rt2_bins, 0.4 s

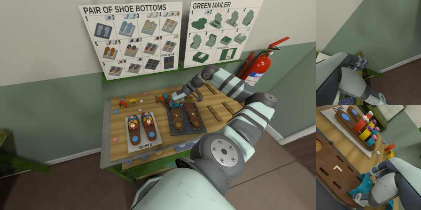R 361 -418 951, 1 1 -100, 61 79 1, 27, tips 12 11 104, 13 63 105, 5 38 52, -8 37 47. L 448 356 1106, 0 0 -100, -100 0 0, 81, tips 13 10 103, 18 -89 104, 3 -89 105, -11 -90 102. Base. Head -41 49. Camera 111 -53 1454, 49 -43 -76, -66 -75 0

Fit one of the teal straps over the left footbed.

0 127 128 118 128 128 128 220 128 128 128 128 128 128 128 128 128 128 128 128 128 128 128 128 128 128 0 128 128 128 128 128 128 128 128 128 128 128 128 128 128 128 128 128
